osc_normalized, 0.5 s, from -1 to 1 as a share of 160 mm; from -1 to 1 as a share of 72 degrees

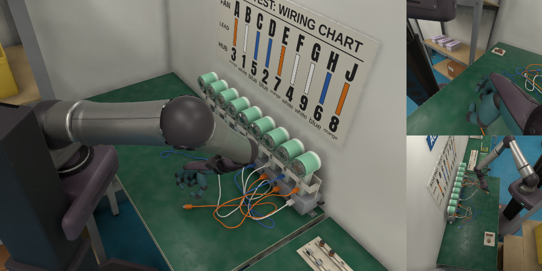R 193 -270 75, -41 24 -88, 47 88 2, 13, tips 17 27 106, 18 67 108, 6 43 74, -10 40 66, -21 39 59. Base. Camera -459 -472 901, 73 17 -66, 24 -97 1

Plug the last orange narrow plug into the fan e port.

[0.011, -0.145, -0.190, -0.029, -0.010, -0.419, 0.72, 0.000, 0.000, 0.000, 0.000, 0.000, 0.000, 0.000, 0.000, 0.000, 0.000, 0.000, 0.000, 0.000, 0.000, 0.000, 0.000, 0.000, 0.000]
